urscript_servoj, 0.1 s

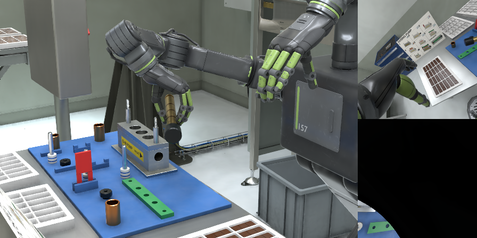R joints 108 26 -87 69 139 -116 -98, 432 -130 198, 0 0 -100, -92 39 0, 15, tips 15 31 124, 21 61 126, 4 61 126, -12 61 122, -27 57 109. L joints -3 137 47 108 122 -77 47, 372 209 343, 0 0 -100, -100 0 0, 96, tips 15 12 123, 21 -106 124, 4 -106 125, -13 -107 122, -28 -104 102. Torso joints 361. Base. Camera 1031 991 625, -46 -83 -32, -87 49 -1
servoj([1.8847, 0.4553, -1.5144, 1.2055, 2.4335, -2.0225, -1.7062]) # right
rq_move(216) # right
set_thumb([0.015, 0.031, 0.124]) # right
set_index([0.021, 0.061, 0.126]) # right
set_middle([0.004, 0.061, 0.126]) # right
set_ring([-0.012, 0.061, 0.122]) # right
set_little([-0.027, 0.057, 0.109]) # right
servoj([-0.0485, 2.3934, 0.8155, 1.8831, 2.1313, -1.3401, 0.8289]) # left
rq_move(0) # left
set_thumb([0.015, 0.012, 0.123]) # left
set_index([0.021, -0.106, 0.124]) # left
set_middle([0.004, -0.106, 0.125]) # left
set_ring([-0.013, -0.107, 0.122]) # left
set_little([-0.028, -0.104, 0.102]) # left
set_torso([0.361])
set_base([0.000, 0.000, 0.0000])

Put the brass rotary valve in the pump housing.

servoj([1.9650, 0.3613, -1.6697, 1.1983, 2.5076, -2.0262, -1.9097]) # right
rq_move(255) # right
set_thumb([0.015, 0.063, 0.110]) # right
set_index([0.020, 0.042, 0.118]) # right
set_middle([0.004, 0.052, 0.122]) # right
set_ring([-0.012, 0.057, 0.120]) # right
set_little([-0.026, 0.056, 0.109]) # right
servoj([-0.0478, 2.3919, 0.8147, 1.8849, 2.1307, -1.3395, 0.8297]) # left
set_base([0.000, 0.000, -0.0001])
